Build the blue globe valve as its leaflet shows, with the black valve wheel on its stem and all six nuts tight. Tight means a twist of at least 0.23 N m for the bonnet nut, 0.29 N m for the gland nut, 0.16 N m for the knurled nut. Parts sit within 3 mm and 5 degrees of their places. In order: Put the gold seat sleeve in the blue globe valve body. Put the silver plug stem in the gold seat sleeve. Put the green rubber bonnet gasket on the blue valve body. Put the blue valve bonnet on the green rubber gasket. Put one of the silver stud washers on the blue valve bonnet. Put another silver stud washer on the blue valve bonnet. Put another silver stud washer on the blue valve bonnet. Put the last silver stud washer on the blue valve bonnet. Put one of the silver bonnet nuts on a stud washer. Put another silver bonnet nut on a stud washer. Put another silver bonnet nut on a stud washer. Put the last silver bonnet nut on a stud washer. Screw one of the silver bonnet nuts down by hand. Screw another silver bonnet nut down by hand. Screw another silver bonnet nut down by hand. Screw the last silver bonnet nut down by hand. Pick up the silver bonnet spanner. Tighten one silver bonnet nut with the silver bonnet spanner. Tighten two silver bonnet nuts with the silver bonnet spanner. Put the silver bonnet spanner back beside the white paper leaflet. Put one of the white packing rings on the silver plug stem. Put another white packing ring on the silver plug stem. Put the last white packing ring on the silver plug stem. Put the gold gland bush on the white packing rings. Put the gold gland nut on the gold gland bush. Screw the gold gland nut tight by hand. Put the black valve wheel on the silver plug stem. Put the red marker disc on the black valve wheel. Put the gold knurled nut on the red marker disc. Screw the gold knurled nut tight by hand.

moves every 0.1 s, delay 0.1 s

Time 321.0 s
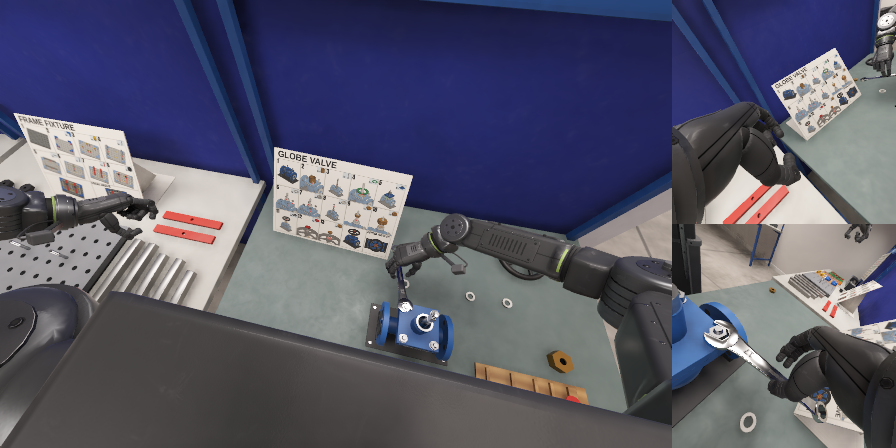C559 R545666308496598479400497504026t513520604i520559605m505559605r492534555l482533550e605583269 L397618320539592491447514416015t514480590i514441592m506464562r492466555l482467550e373543243 E513559

hold
hold
R500500499
R500500499t500503500i500497500m500496500
Rt500509500i500492500m500491500
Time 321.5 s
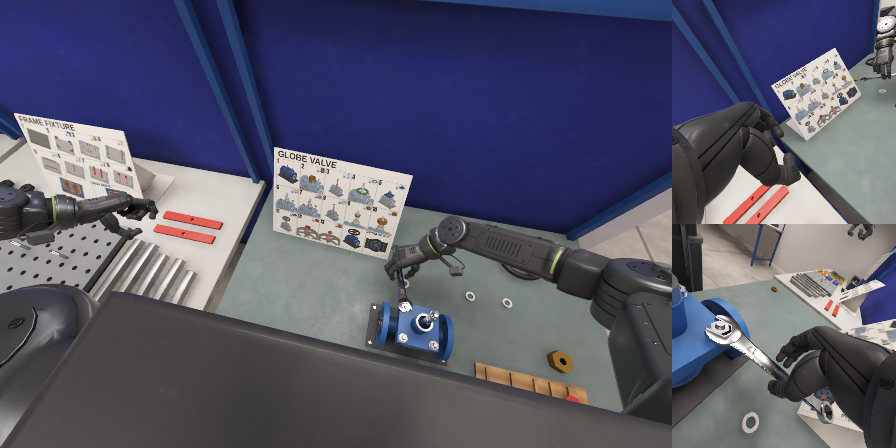C559 R545668308497598479400497503026t513520604i520559605m505559605r492534555l482533550e605584269 L397618320539592491447514416015t514480590i514441592m506464562r492466555l482467550e373543243 E513559

Rt500505499i499498500m500498499
Rt502518495i499492498m500493497r500500498l500500498
Rt504530486i498487495m499488494
Rt505535480i498483493m499484492r500500497l500500498
Rt504528483i498487494l500500498
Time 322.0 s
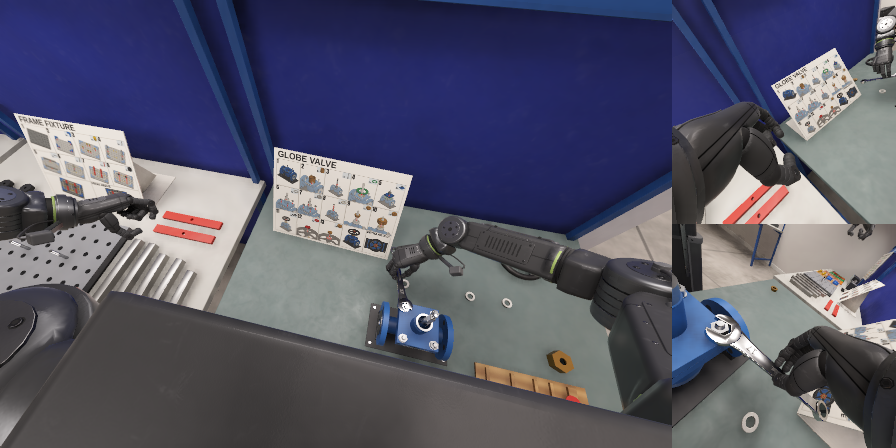C559 R545668308497598479400497504006t513532602i519550604m504551604r492534554l482533548e604584269 L397618320539592491447514416015t514480590i514441592m506464562r492466555l482467550e373543243 E513559

Rt504529482r500500498
Rr500500498l500500498
Rt504528483r500500498
Rt504527484i499489495m501488493r500500498l500501498
Rt504525485m501488494r500500498
Rt503524487i499490496m500489494l500500499
Rt501515493i499495498m500494497r500500501l501499501
Rt500498500i500504501m500502500l500500501
Rt499488502i501509502m501507502r500500505l500499505
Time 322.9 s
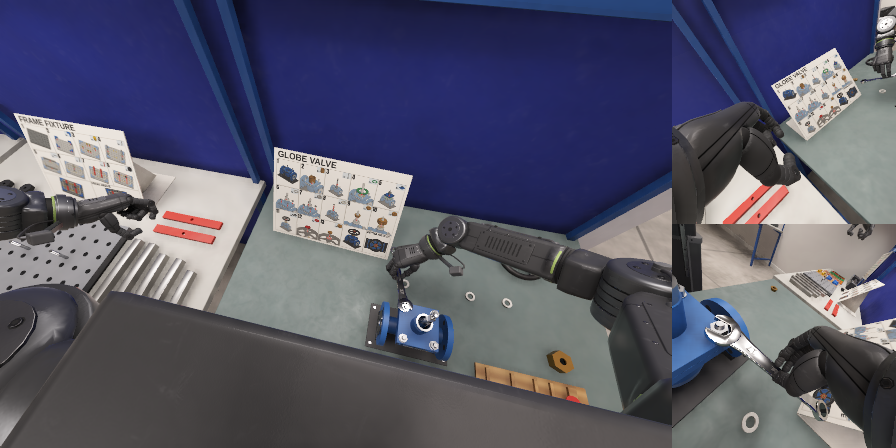C559 R545668308497598479400497504006t513532602i519550603m505551604r492534550l482533545e605584269 L397618320539592491447514416015t514480590i514441592m506464562r492466555l482467550e373543243 E513559

Rt499486502i501509502m500508502
Rt499486502
R501500499t500494501m500502500r500500502
Rt500500501l500500501
Rt500502500
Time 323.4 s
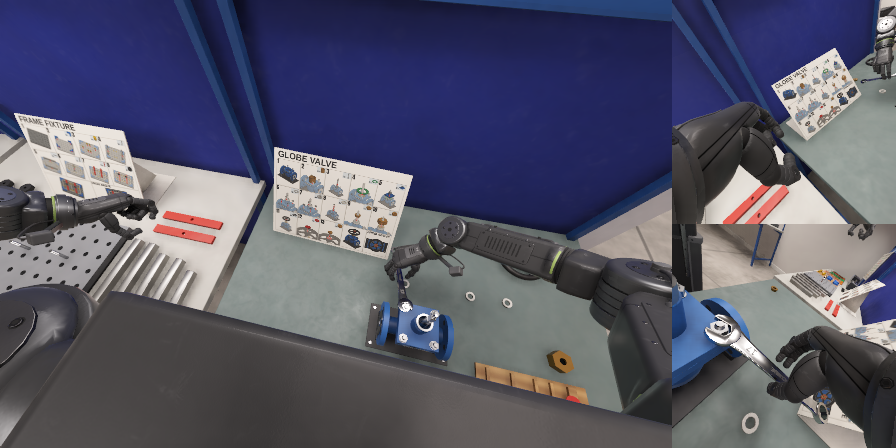C559 R545668308497598479400497503029t512518605i520559605m505559605r492534555l482533550e605584269 L397618320539592491447514416015t514480590i514441592m506464562r492466555l482467550e373543243 E513559

hold
hold
Rt500501500
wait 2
Rt500498500i500502500m500502500
hold
Rt500498500
Rm500501500
hold
R501502499498500500500
R501503499496500500500
R500504499495500500500
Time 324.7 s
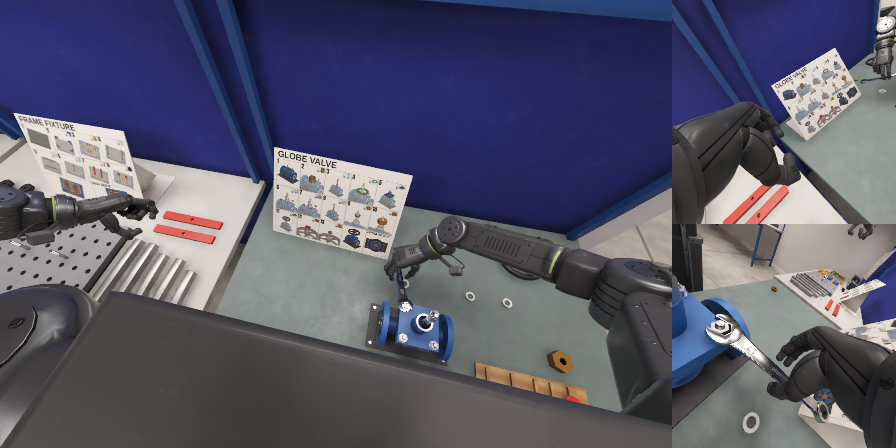C559 R545669308497597478400497503030t512518605i520561605m505561605r492534555l482533550e604584269 L397618320539592491447514416015t514480590i514441592m506464562r492466555l482467550e373543243 E513559

R500504499496500500500
hold
hold
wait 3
Rt500505500i500495500m500496500
Rt500506500i500490500m500491500
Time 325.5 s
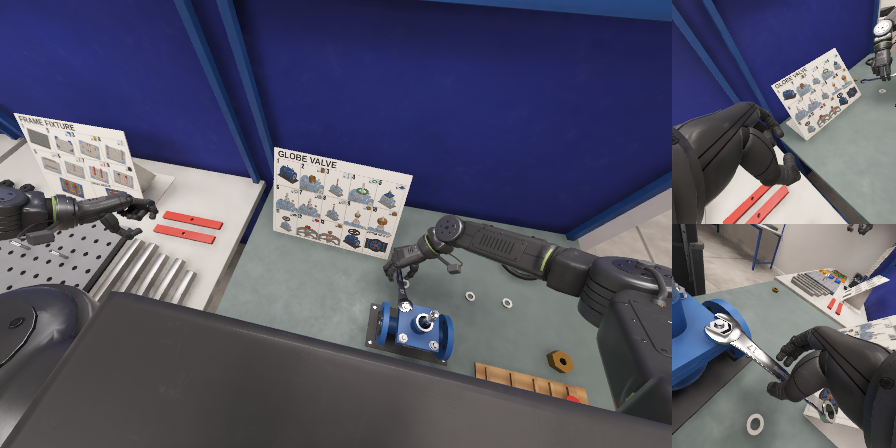C559 R545670308497596474400498504030t512518605i520561605m505561605r492534555l482533550e602586270 L397618320539592491447514416015t514480590i514441592m506464562r492466555l482467550e373543243 E513559

Ri500494500m500490500
Rt500505500i500494500m500495500
Rt500504500m500497500
Rt501509497i499495498m500495498l500500499
Rt503523490i498488495m499488494r499500498l501500498
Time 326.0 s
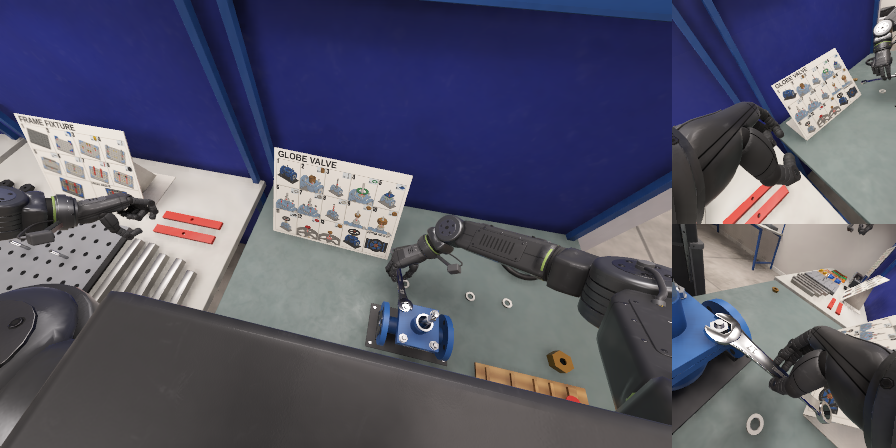C559 R545670308497596474400498504016t512524605i521552606m505552606r492534555l482533550e602586270 L397618320539592491447514416015t514480590i514441592m506464562r492466555l482467550e373543243 E513559

Rt504531485i497484493m499485492
Rt503529487i497485494r500500497l501500498
Rt503529487i497484494m499485493l501500498
Rt503528487r500500498
Rt503526489i498486495m499487494r500500498l500500498
Rt503524490i498488495m500489494r500500498l500500498
Rt502521492i498489496m500490495r500500498
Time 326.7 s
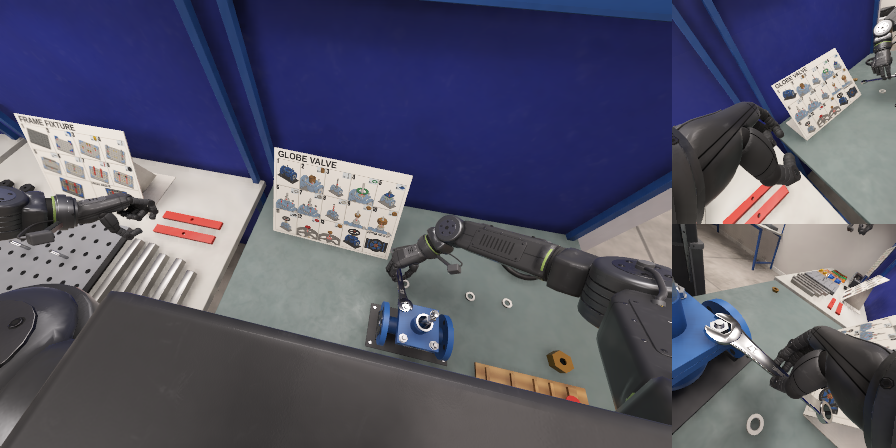C559 R545670308497596474400498504012t513526604i520551605m506550605r492533551l483533546e602586270 L397618320539592491447514416015t514480590i514441592m506464562r492466555l482467550e373543243 E513559

Rt502518493i498491496m499491496r500500498l500501498
Rt501517494i498491497m499492497r500501498
Rt501516495i498492497
R501497499502500500500t502518494i498491497m499491496l500501499
R501496499504500500500r499501499e505494499
R501494499507500500500t502520493i499490497
R501493499509500500500t502521492i499489496m500490495l500501499
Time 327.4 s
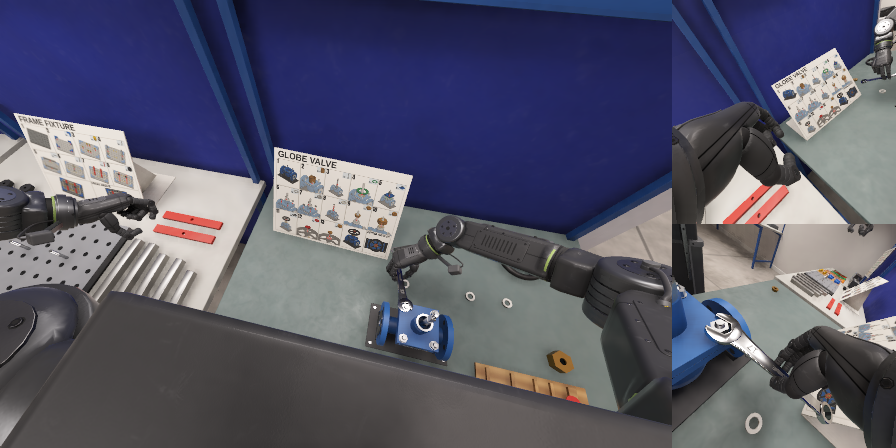C559 R545669308497597476400498504013t513525604i520551605m505551605r492535548l482534543e603585270 L397618320539592491447514416015t514480590i514441592m506464562r492466555l482467550e373543243 E513559

R501492499509500500500t502522492m500489495r500501499
R500492499509500500500t502521492
R500492499509500500500m499490495
R501492498509500501500t502520492r500501500
R501492498509500501500
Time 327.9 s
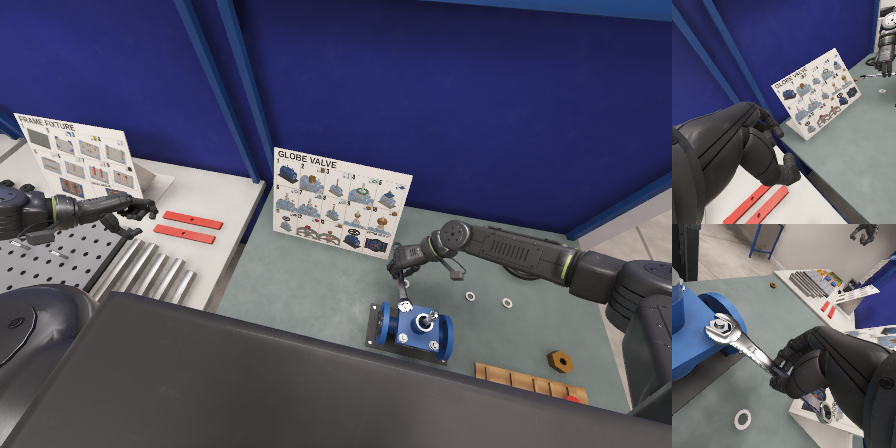C559 R545666308497599490400498503012t513525604i521551605m505550605r492536547l482535542e607582267 L397618320539592491447514416015t514480590i514441592m506464562r492466555l482467550e373543243 E513559

R501492498509500500500
R501493498508500500500t502522492
R500494498506500500500
hold
hold
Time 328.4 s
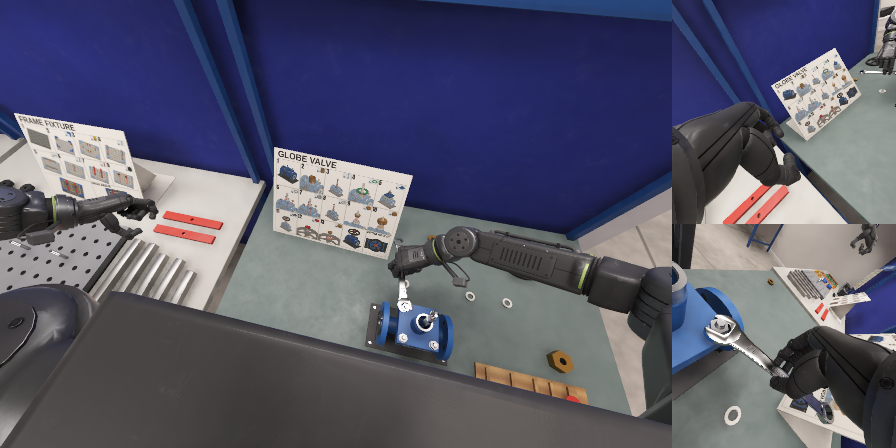C559 R545664308497600502400497503012t512525604i521551605m504550605r492536547l482535542e611579264 L397618320539592491447514416015t514480590i514441592m506464562r492466555l482467550e373543243 E513559

hold
R501499499
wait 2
R505499498501504501500t501521492
R508499498501508502500
R507499498501508502500
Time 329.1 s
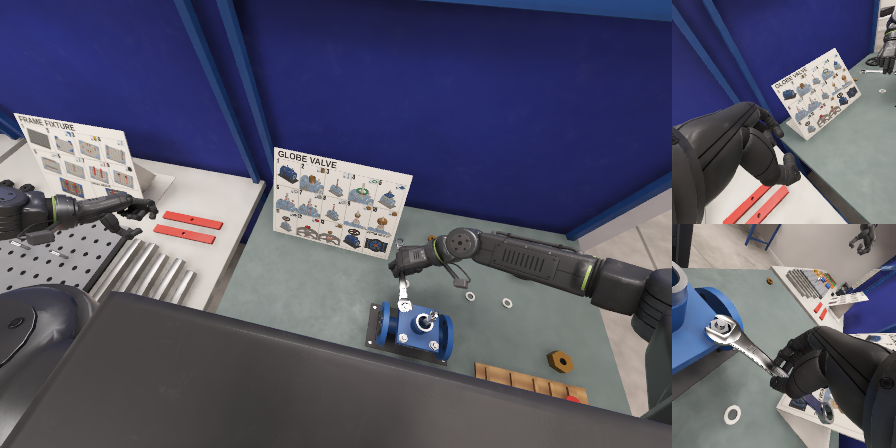C559 R546663308497600503400496505012t512525604i521551605m504550605r492536547l482535542e612579263 L397618320539592491447514416015t514480590i514441592m506464562r492466555l482467550e373543243 E513559

hold
R504500499
Rt503520493i497487495m500487494
hold
hold
R504499499500501500500
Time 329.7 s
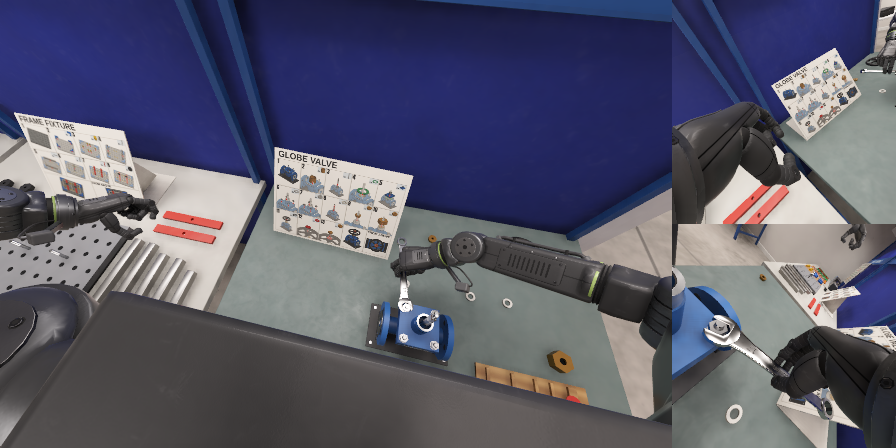C559 R547663308495600503401495511012t512527604i520552605m504552605r492536547l482535542e614579261 L397618320539592491447514416015t514480590i514441592m506464562r492466555l482467550e374543243 E513559

R505499499500502500500
Rt502518493i498487495m500487494
hold
R504500499500501499500t502516494m500487494
hold
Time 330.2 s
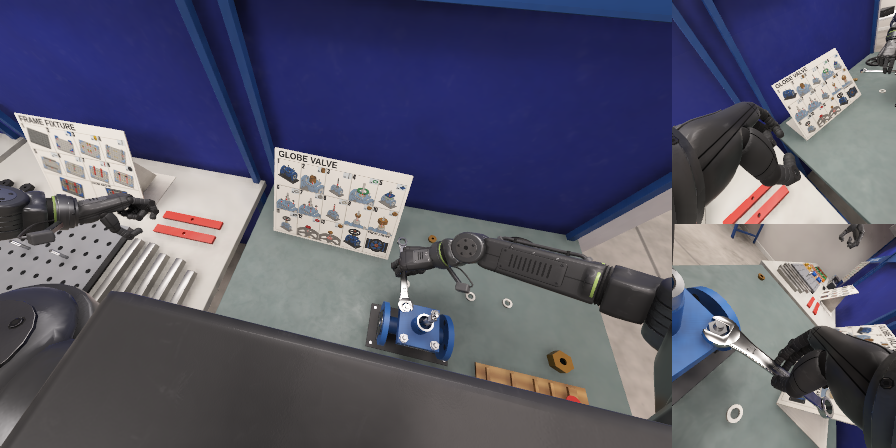C559 R548663308495600503401495513012t512527604i520552605m505552605r492536547l482535542e614579260 L397618320539592491447514416015t514480590i514441592m506464562r492466555l482467550e374543243 E513559

hold
R504500499500500500500
hold
hold
Rt503517494
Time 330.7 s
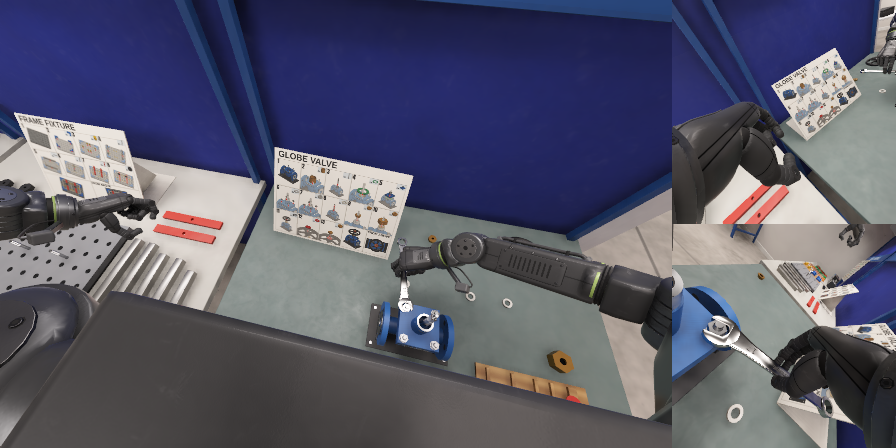C559 R547663308495600503401495513012t512527604i520552605m506552605r492536547l482535542e614579261 L397618320539592491447514416015t514480590i514441592m506464562r492466555l482467550e374543243 E513559

R503499499500499500500
R499499499500494499500e496497509
R495499499500489498500
R494499499500489498500
R495500499500492499500
R497499500t502520493i498489496m499490495
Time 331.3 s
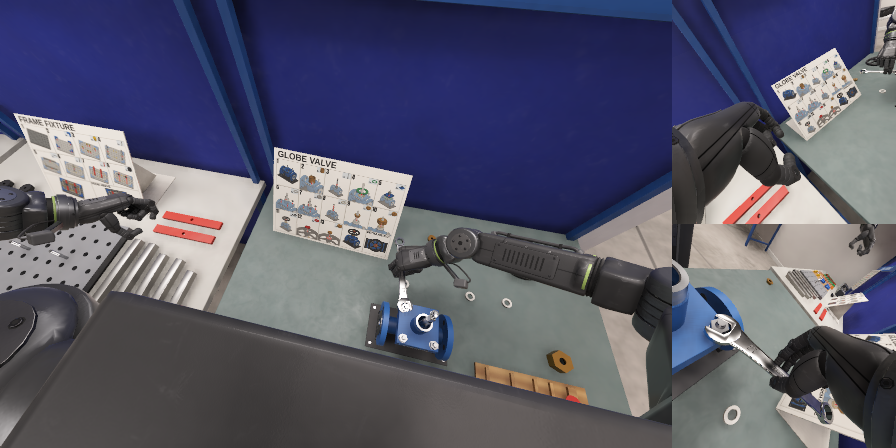C559 R545663308497600502400497503012t513525604i520551605m506550605r492536547l482535542e612579263 L397618320539592491447514416015t514480590i514441592m506464562r492466555l482467550e373543243 E513559

R498499503
R498499505
R498499507
R498499509
R498498509
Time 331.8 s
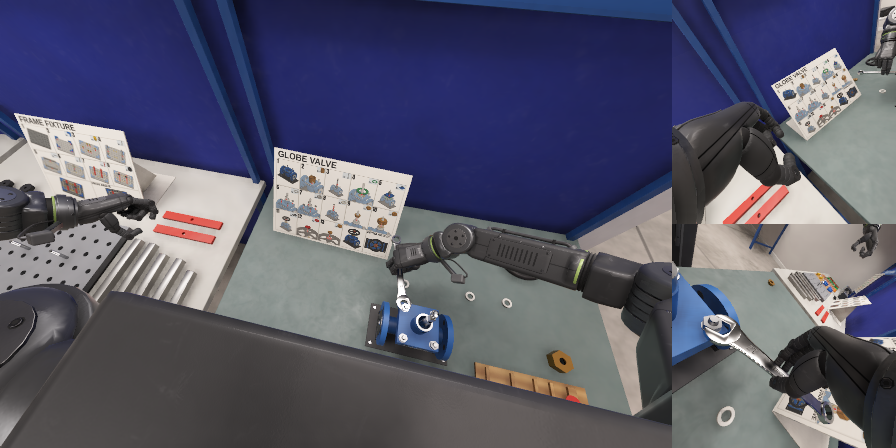C559 R544663310497600502400497500012t513525604i520551605m505550605r492536547l482535542e610580266 L397618320539592491447514416015t514480590i514441592m506464562r492466555l482467550e373543243 E513559

R498497509
R499496508
R499496505
R500497503
hold
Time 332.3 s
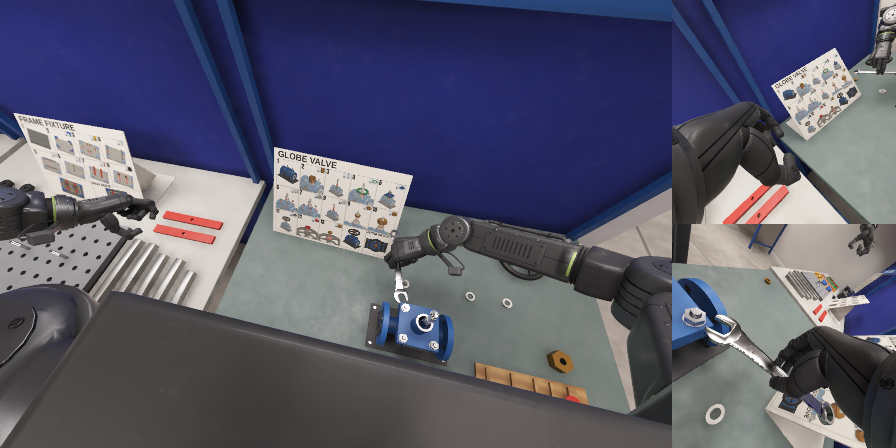C559 R543662314497600502400497500012t513525604i519551605m505550605r492536547l482535542e608580268 L397618320539592491447514416015t514480590i514441592m506464562r492466555l482467550e373543243 E513559

Rt501520493m500491496
hold
hold
Rt501519493i499490497
hold
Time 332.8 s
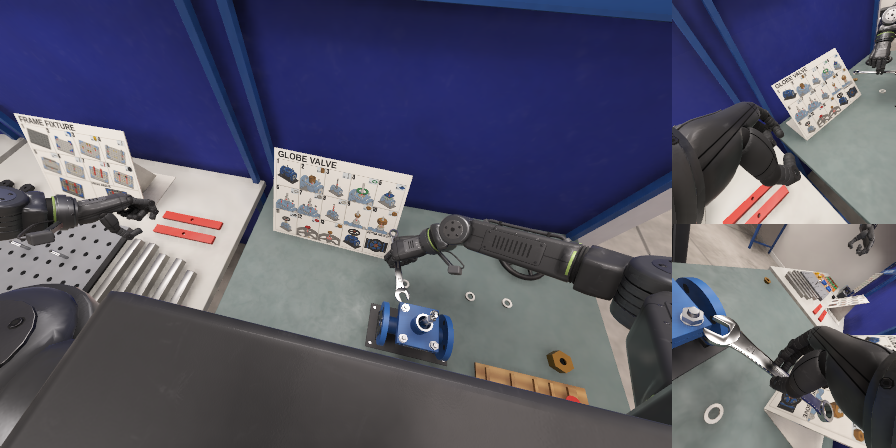C559 R543662315497600502400497500012t512525604i520551605m506550605r492536547l482535542e608580268 L397618320539592491447514416015t514480590i514441592m506464562r492466555l482467550e373543243 E513559

hold
R500491499t501518494i498491497
R500481499500499500500t502517494i498492497m499491496
R500468499500494500500m499492496
R500459498500488500500t502516495e507478505
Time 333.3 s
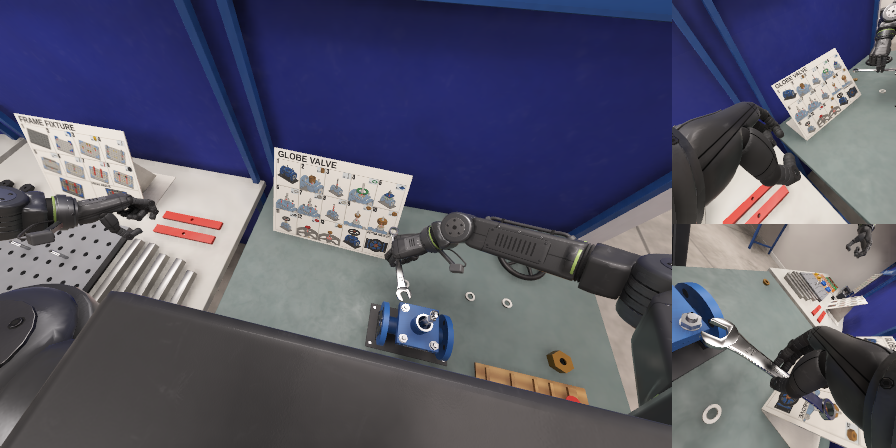C559 R543659315497600502400497500013t512525604i520550605m506550605r492536547l482535542e609578268 L397618320539592491447514416015t514480590i514441592m506464562r492466555l482467550e373543243 E513559

R500451498500483500500
R500447497500479500500t502518494
R496447490499477500500
R491450482499477500500
R485457471499477500500t502519493m499491496e500480508
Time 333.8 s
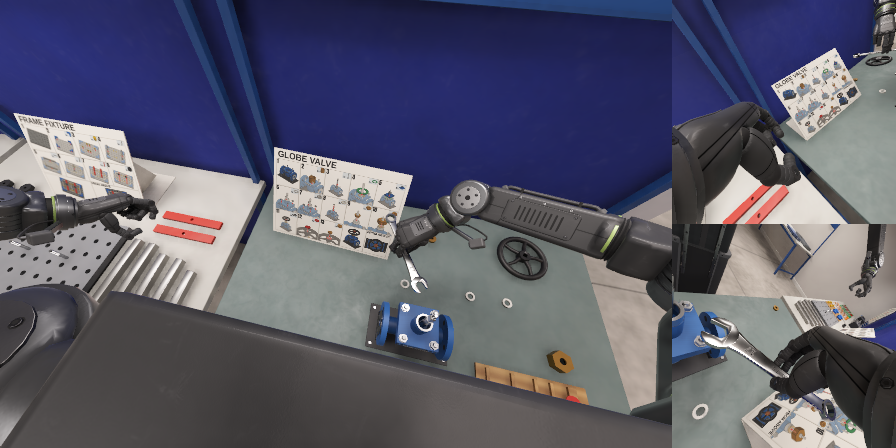C559 R542637313496600502404497472013t512525604i520550605m506550605r492536547l482535542e612569270 L397618320539592491447514416015t514480590i514441592m506464562r492466555l482467550e373543243 E513559

R480465463499477499500
R477474456499477500500
R475480453499476500500t502520493i499491496
R475484452499476500500i499490496m499490496
R474486451499477500500e488496515
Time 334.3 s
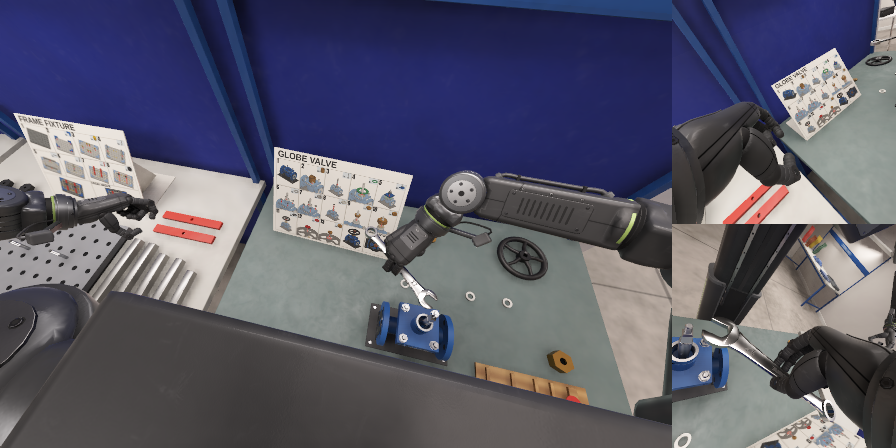C559 R533624297497600501419498441013t512525604i520550605m506550605r492536547l482535542e611562273 L397618320539592491447514416015t514480590i514441592m506464562r492466555l482467550e373543243 E513559

R474487451499477500500t503521492m499490495e484497518
R474487451499477500500e480497521
R474489450499476500500e476501523
R474494450499477500500e470504525
R475506453499477500500e465512525
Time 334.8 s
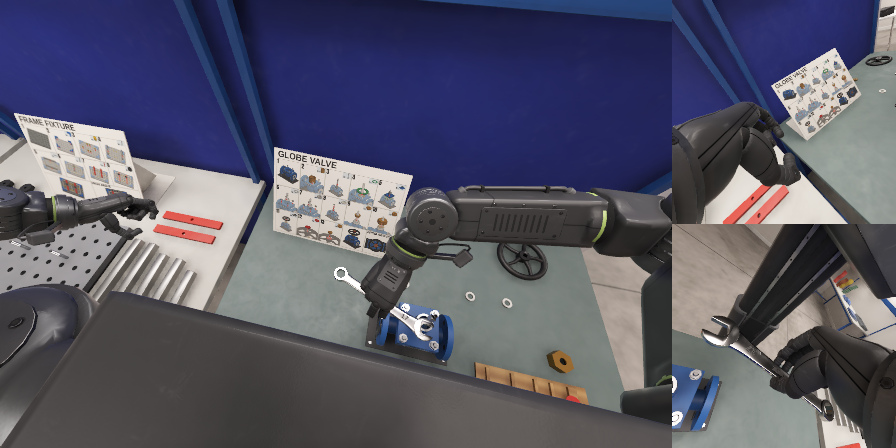C559 R521619276498600499445498417012t512525604i521550605m505550605r492536547l482535542e604561281 L397618320539592491447514416015t514480590i514441592m506464562r492466555l482467550e373543243 E513559

R478519457499477500500e462518523
R484533467499477500500e462525518
R490544478499477500500e465529512
R495551488500477501500e468529507
R498553494500478501500e469526505
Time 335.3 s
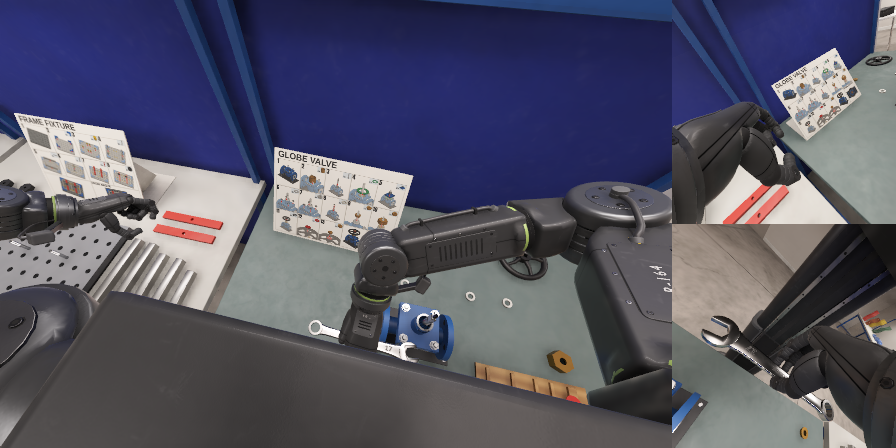C559 R513632261499600497477497403012t512525604i521550605m505550605r492536547l482535542e589569290 L397618320539592491447514416015t514480590i514441592m506464562r492466555l482467550e374543243 E513559

R501550497500479500500e469519506
R501546498500481500500e471518504
R501539499501484500500e476516502
R501532499501487500500e481516499
R501525499501491500500e486512499
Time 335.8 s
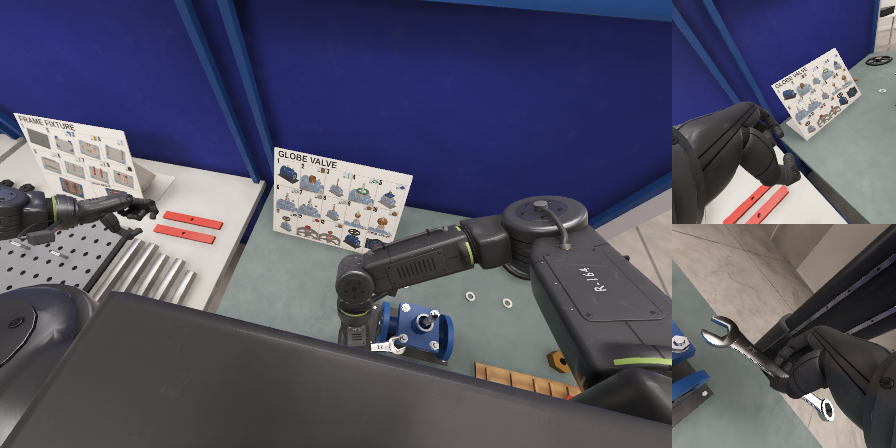C559 R513653260500600496506496400012t512525604i521550605m505550605r492536547l482535542e576579291 L397618320539592491447514416015t514480590i514441592m506464562r492466555l482467550e374543243 E513559

R501519499500494500500e490509498
R501515499e493507498
R501511499
R501508499
R501505498
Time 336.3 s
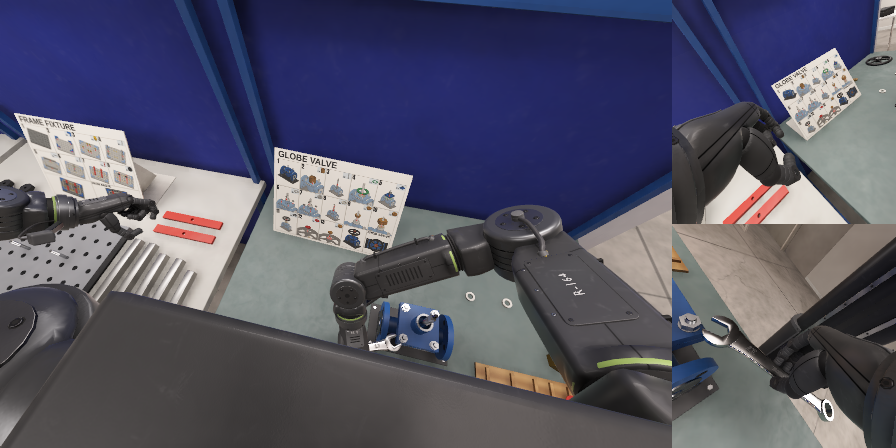C559 R513661261500600496513496401012t512525604i521550605m505550605r492536547l482535542e572584291 L397618320539592491447514416015t514480590i514441592m506464562r492466555l482467550e374543243 E513559

R501503499
R501502499
hold
hold
hold
hold
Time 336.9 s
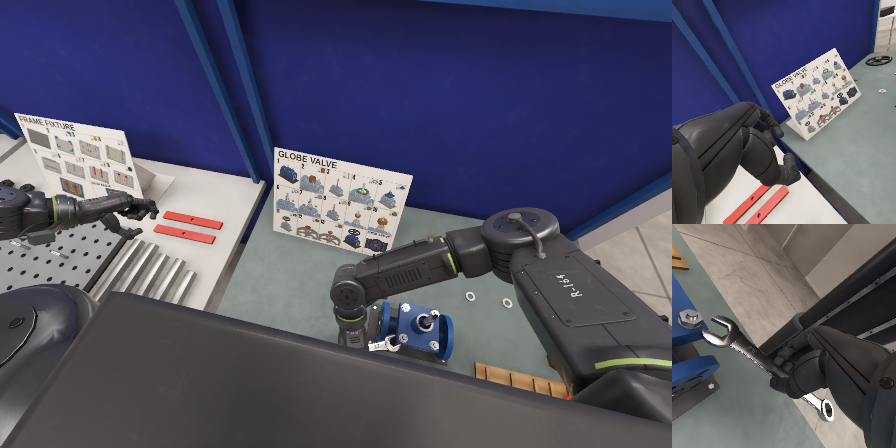C559 R513662261500600496513496401012t512525604i521550605m505550605r492536547l482535542e571585290 L397618320539592491447514416015t514480590i514441592m506464562r492466555l482467550e374543243 E513559

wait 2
R503501500501501500500
R505502500
R506502501501502501500
R506502501
R505501501
R504500499500500500500
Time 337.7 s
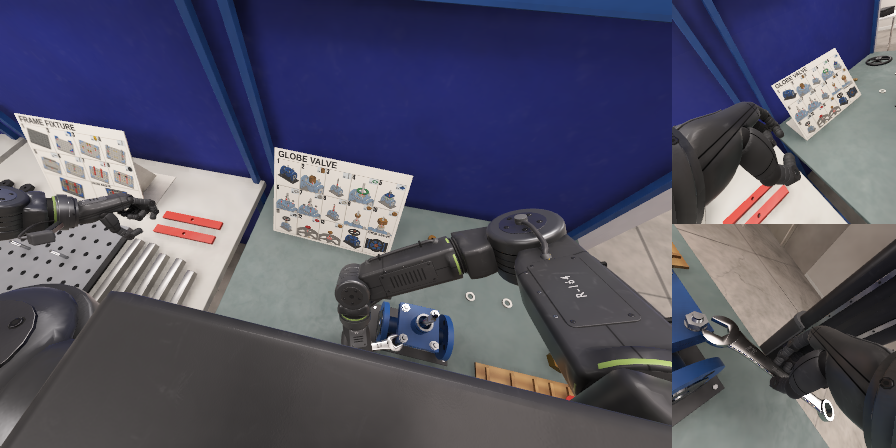C559 R515663261499600497511497401012t512525604i521550605m505550605r492536547l482535542e573585290 L397618320539592491447514416015t514480590i514441592m506464562r492466555l482467550e374543243 E513559

R503500497500498500500
R503499494500497500500
R503499493500495500500
R503499492500494500500
R503499492500493500500
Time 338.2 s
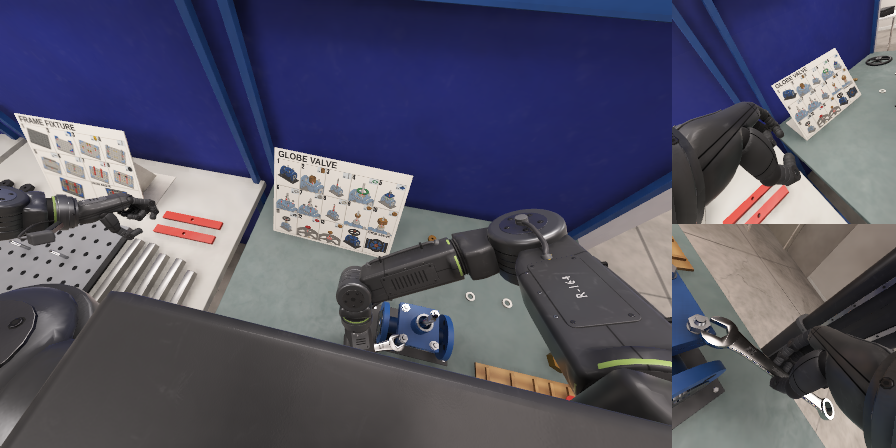C559 R516663260499600497515497401012t512525604i521550605m505550605r492536547l482535542e574585289 L397618320539592491447514416015t514480590i514441592m506464562r492466555l482467550e374543243 E513559

R503499492500492500500
R504500493500492500500
R504500493500492500500
R504499493500493500500
R504499492500492500500
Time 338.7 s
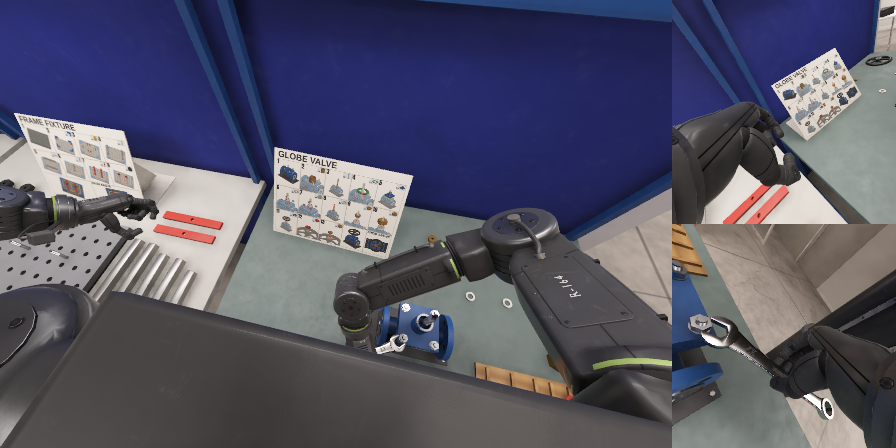C559 R517664257500600497527497404012t512525604i521550605m505550605r492536547l482535542e572585290 L397618320539592491447514416015t514480590i514441592m506464562r492466555l482467550e374543243 E513559

R505499493500493499500
R504500496500495499500
R504499499
R504499501
R504499502
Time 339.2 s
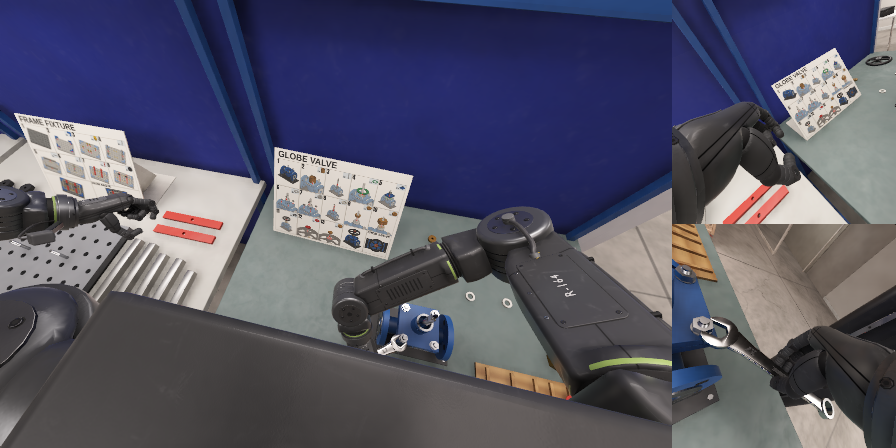C559 R519663256501600497534497406012t512525604i521550605m505551605r492536547l482535542e570585290 L397618320539592491447514416015t514480590i514441592m506464562r492466555l482467550e374543243 E513559

R504500503
R504500503
R505499503
R505499502
hold
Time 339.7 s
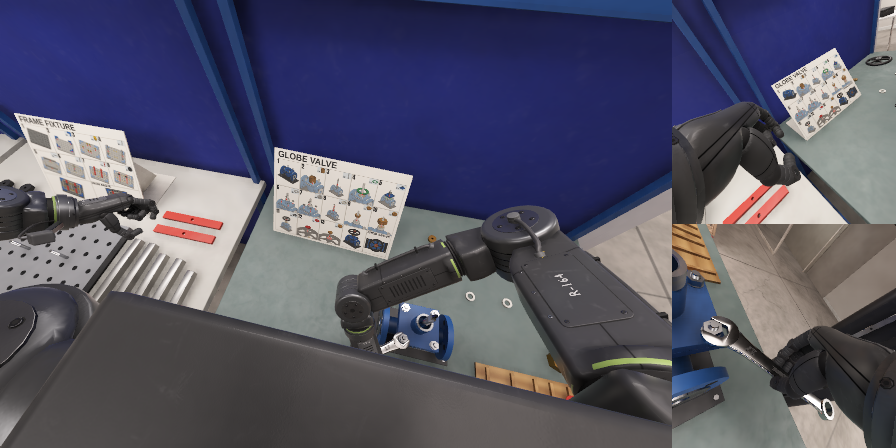C559 R520663257501600497534497406012t512525604i521550605m505550605r492536547l482535542e572584290 L397618320539592491447514416015t514480590i514441592m506464562r492466555l482467550e374543243 E513559

hold
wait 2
R500499501500501500500
R499499503499504500500
R499499505498507500500
R499500505498508500500
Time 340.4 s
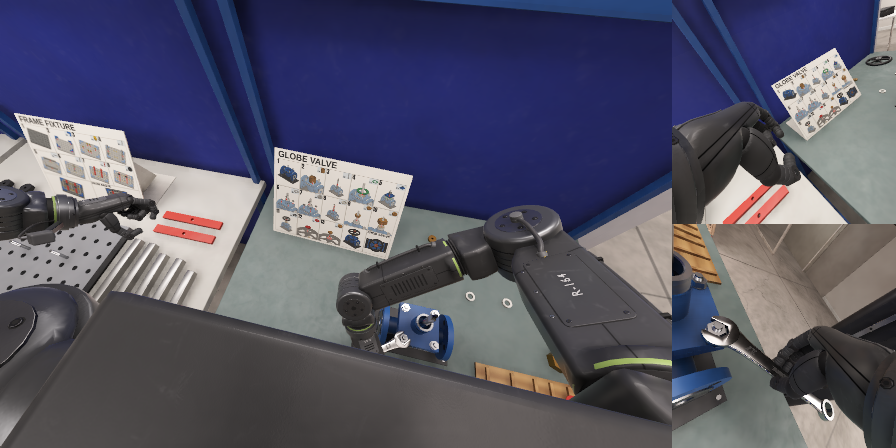C559 R520663258501600496533496406012t512525604i521550605m505550605r492536547l482535542e573584290 L397618320539592491447514416015t514480590i514441592m506464562r492466555l482467550e374543243 E513559

R498500506499509500500e503499500
R498500506499509500500t504521492i497489496
R499499506500509500500
R499499506500509500500
R499499506500509500500
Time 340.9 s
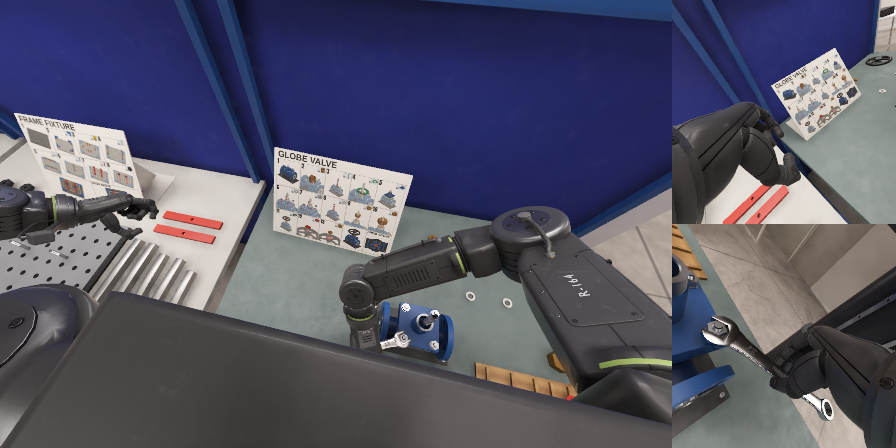C559 R519663261500600494520494402012t513526604i520551605m505551605r492536547l482535542e575584290 L397618320539592491447514416015t514480590i514441592m506464562r492466555l482467550e374543243 E513559

R499500506500509500500
R500500506500509500500
R500499506500509500500
R500499506500509500500
R500499506500509500500
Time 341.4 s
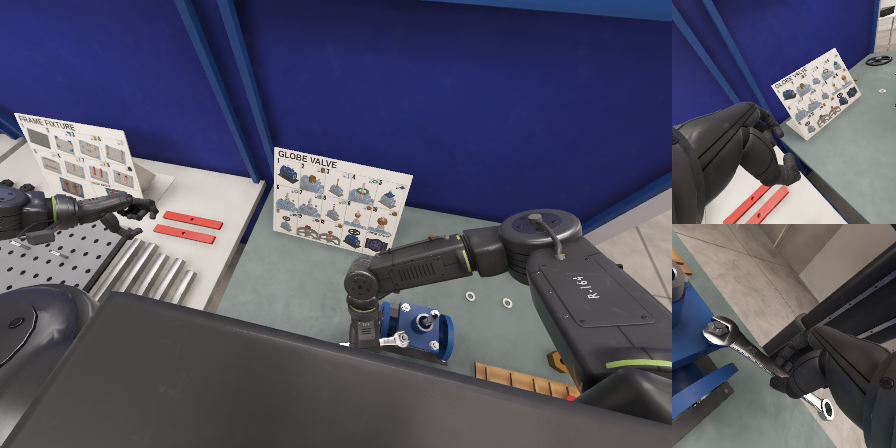C559 R519663264500600494506494400012t512526604i519551605m505551605r492536547l482535542e578584289 L397618320539592491447514416015t514480590i514441592m506464562r492466555l482467550e374543243 E513559

R500500506501509501500
R501500506501509501500
R501499506500509500500
R501499506500509500500
R501499506500509500500
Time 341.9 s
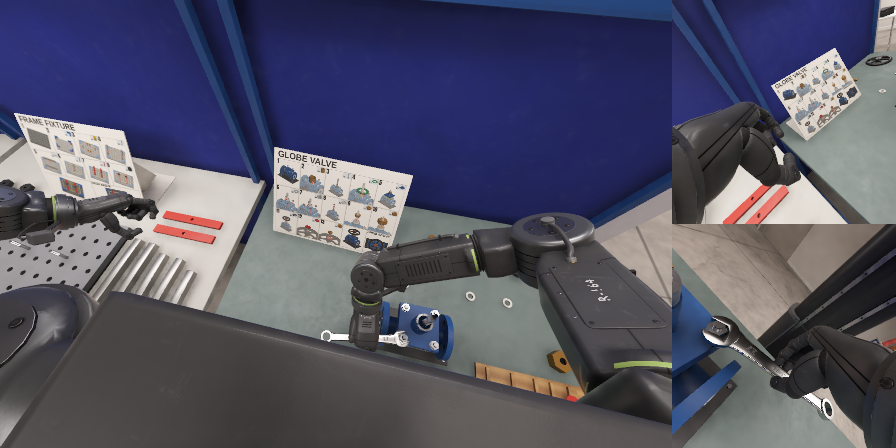C559 R519663267499600494493494400012t512526604i519551605m505551605r492536547l482535542e581584287 L397618320539592491447514416015t514480590i514441592m506464562r492466555l482467550e373543243 E513559

R502500506500509500500
R502500507500509500500
R502500507500509500500
R502499507500509500500e506497499
R502499506500509500500e506497499
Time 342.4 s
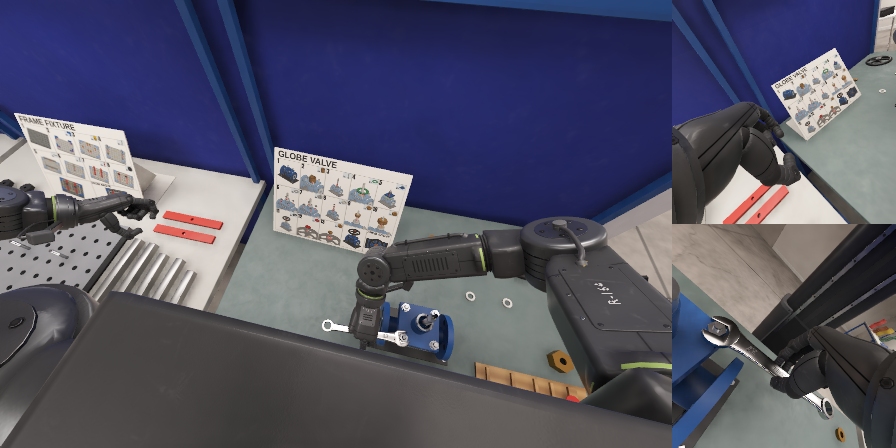C559 R519663270498600494479494402012t512526604i519551605m505551605r492536547l482535542e584584286 L397618320539592491447514416015t514480590i514441592m506464562r492466555l482467550e374543243 E513559

R503499506500509500500e507497498
R503499507501509500500
R503499507501509500500m499488494
R503500507500509501500
R504500506500510501500
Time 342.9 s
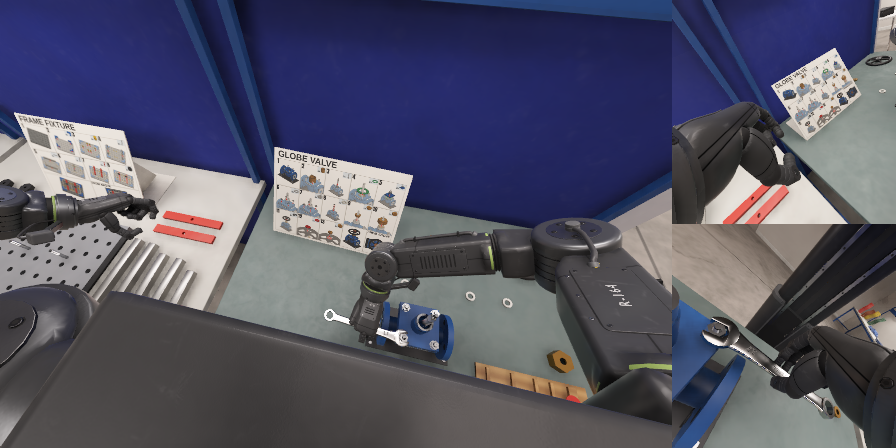C559 R520663274497600495466494406012t512526604i519551605m505551605r492536547l482535542e587583285 L397618320539592491447514416015t514480590i514441592m506464562r492466555l482467550e374543243 E513559

R504500506500510500500
R504499506500509500500
R504499507500509500500
R501499499500500500500t504521492i498488495m500487494
hold
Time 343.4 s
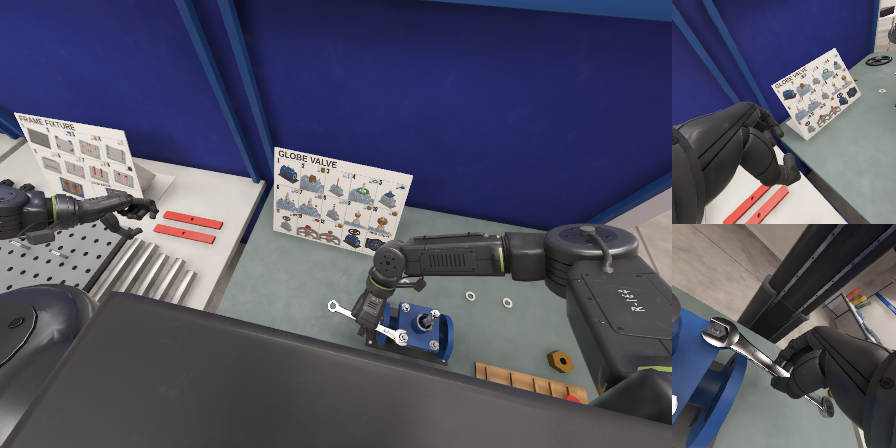C559 R521663276496600495453493412012t512526604i519551605m504552605r492536547l482535542e591583282 L397618320539592491447514416015t514480590i514441592m506464562r492466555l482467550e374543243 E513559

hold
hold
hold
hold
hold
